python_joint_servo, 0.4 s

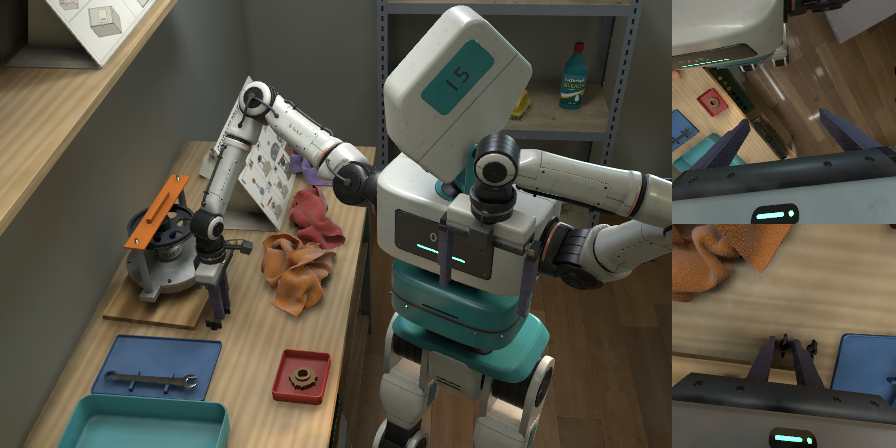R joints 36 113 -80 113 94 -45 69, 202 -554 17, 0 0 -100, 93 36 0, 32. L joints 155 37 -103 108 -33 101 -109, 272 139 447, 0 0 -100, 0 100 0, 128. Torso joints 396. Base. Camera 1190 489 1330, -65 -46 -61, -55 84 -4
right.servo_j([0.622, 1.979, -1.401, 1.972, 1.643, -0.781, 1.200])
right.gripper.move(0.032)
left.servo_j([2.702, 0.640, -1.799, 1.886, -0.578, 1.755, -1.907])
left.gripper.move(0.128)
torso.move(0.396)
base.move(0.000, 0.000, 0.000)

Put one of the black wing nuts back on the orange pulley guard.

right.servo_j([0.620, 1.977, -1.403, 1.970, 1.640, -0.778, 1.202])
right.gripper.move(0.012)
